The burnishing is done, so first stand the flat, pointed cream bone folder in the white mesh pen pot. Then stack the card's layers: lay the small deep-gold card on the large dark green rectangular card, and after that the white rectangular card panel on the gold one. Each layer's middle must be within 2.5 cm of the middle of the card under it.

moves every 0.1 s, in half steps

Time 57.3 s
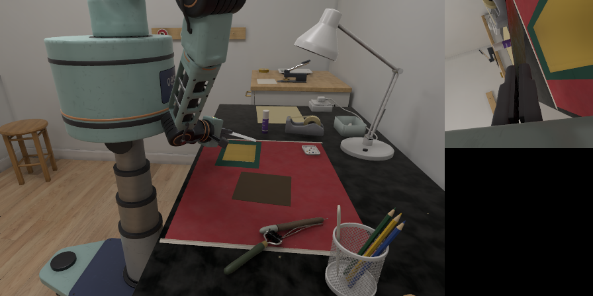C524 R509586467568533565476594477001e493484388

R496562500488502512500
R491568495485502515500
R487566491482500519500
R487562491482500519510
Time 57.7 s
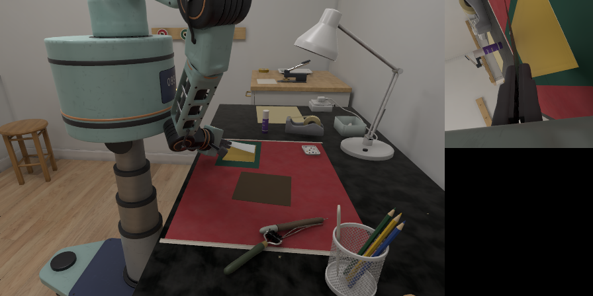C524 R508597466565544562468590470001e495489390

R490544493487500515500
R494524496
hold
hold
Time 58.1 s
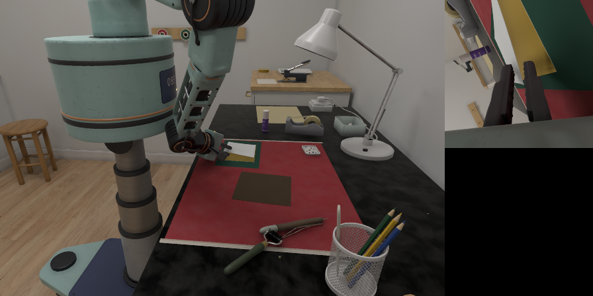C524 R507601465563550559464587466012e496489392

hold
hold
hold
hold
hold
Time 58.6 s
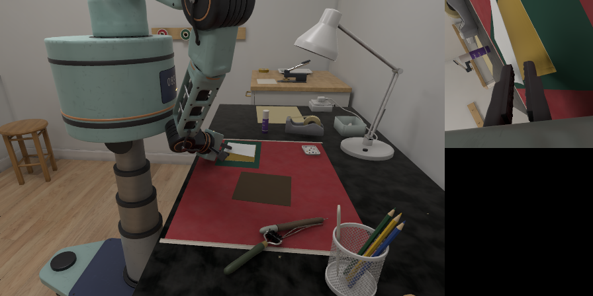C524 R507601465563550559464587466012e496489392

R483500486
R468498473
R453498460
R452492456498500501512
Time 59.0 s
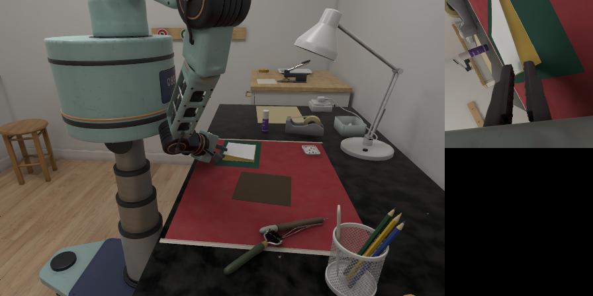C524 R503601462563550559463587466012e494489390

R463470457494498501500
R477446460486498504531
R491428456478496505500
R500422452470494507519
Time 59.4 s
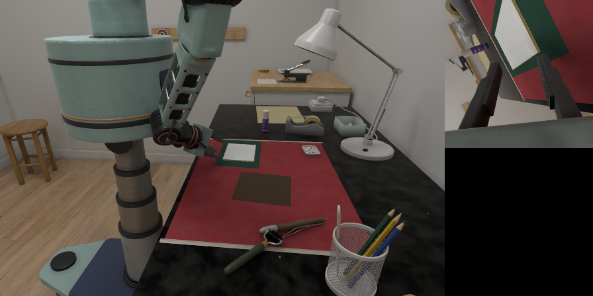C524 R499593454561556556462583459047e494480387

R503420444464494507500
R504420441461494506524
R503420439462494508500
R505424443464494507500
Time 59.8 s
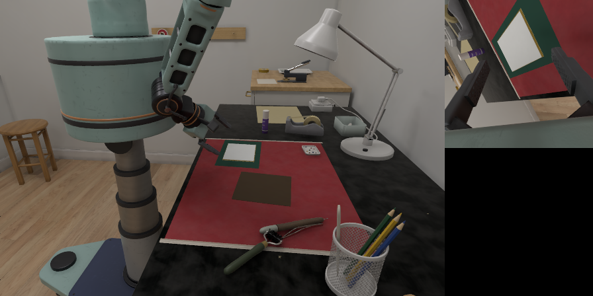C524 R499580444557569545461571441080e499458391

R504446456474496505500
R503470477
hold
hold
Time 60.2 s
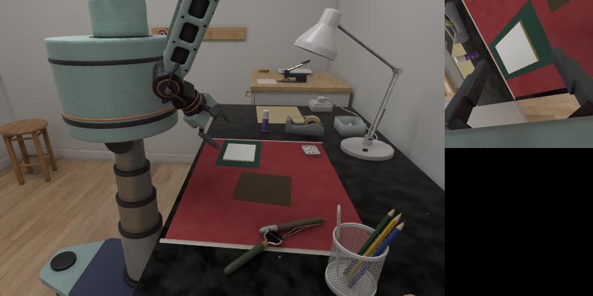C524 R500575440555573539461565434080e500446395

hold
hold
hold
hold
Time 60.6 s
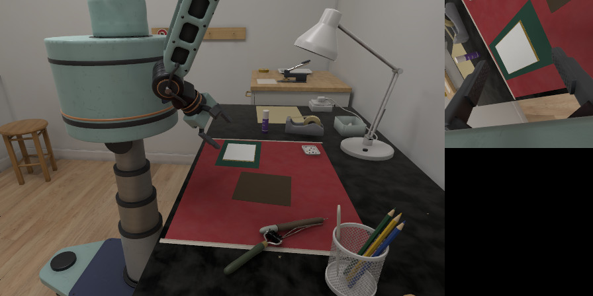C524 R500575440556573539461565434080e500446395

hold
hold
hold
hold
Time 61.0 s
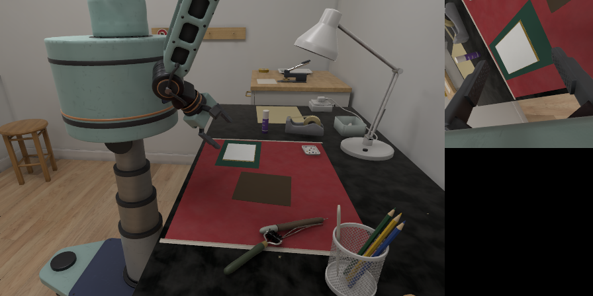C524 R500575440556573539461565435080e500446395

done
